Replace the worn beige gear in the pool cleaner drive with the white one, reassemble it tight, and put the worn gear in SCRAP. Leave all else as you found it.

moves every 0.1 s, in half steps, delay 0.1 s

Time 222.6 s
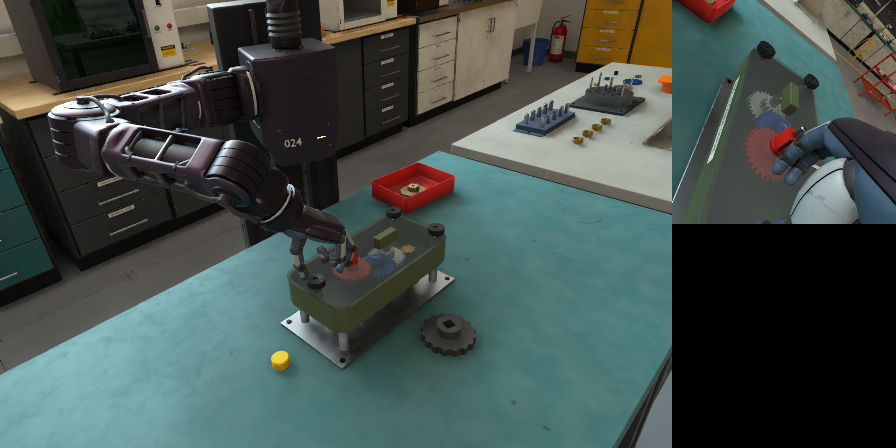C531 R482601392500600499593500537036t515515604i520563605m505564605r492534555l482533550e403553414

R491500465t497499500
R522500465
R524502457m498493499
R512502453m497490499
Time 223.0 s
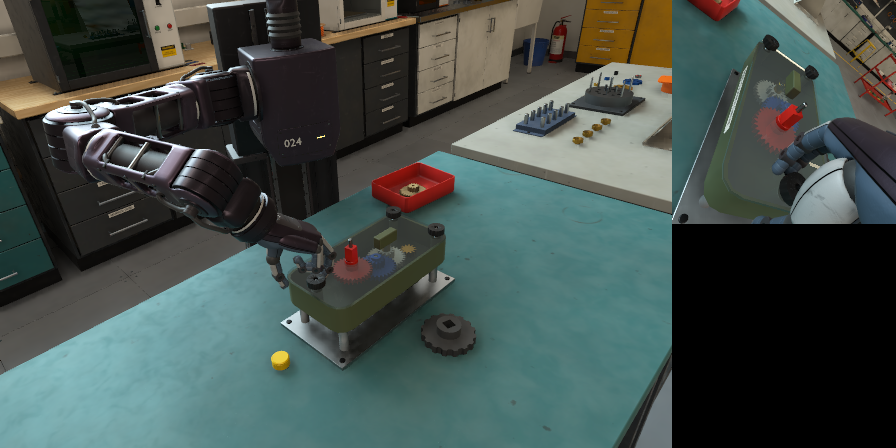C531 R480601386500600500592500538040t513515604i521565605m507571606r492534555l482533550e407554412

R509502457m498490498
R541502486i497490500m499495499e541494486
R574502520i498488499m500501500e547486487
R556498539i499494500m501503501
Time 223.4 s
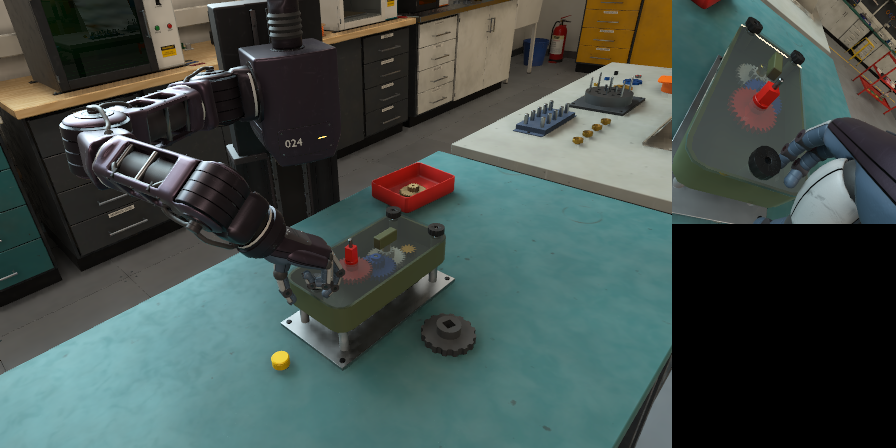C531 R488601381500600500593500537034t513515604i520563605m504561605r492534555l482533550e415554410

R511498541i501500500
R479496536i500502500
R478498535
R476498519t508501501i500501500
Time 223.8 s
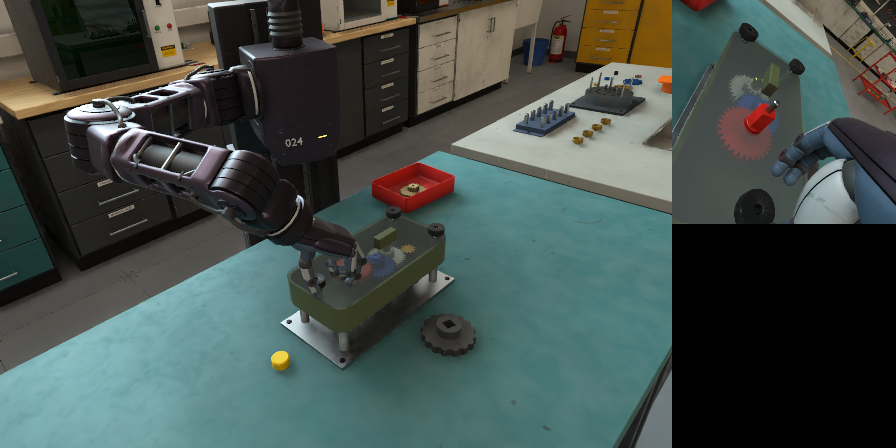C531 R487601388500600500593500537039t504511604i520563605m505563605r492534555l482533550e411553411

R476498497t511504501
R484498487t509506500
Rt503507500i500495500m500495500
R499498498t499505500
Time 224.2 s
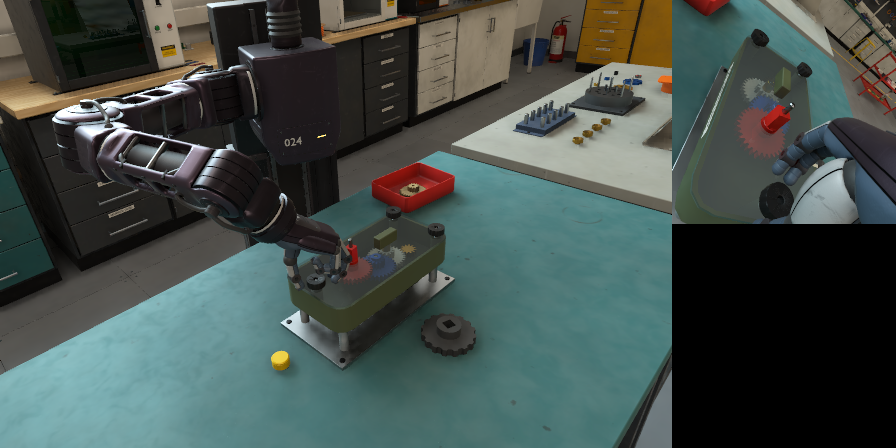C531 R484601387500600500593500537035t515516605i520563605m505563605r492534555l482533550e409553412

R499496503t497504500i500495500m500495500
Rt498504500i500495500m500495500
Rt499504500i500495500m500495500
Rt499504500i500495500m500495500
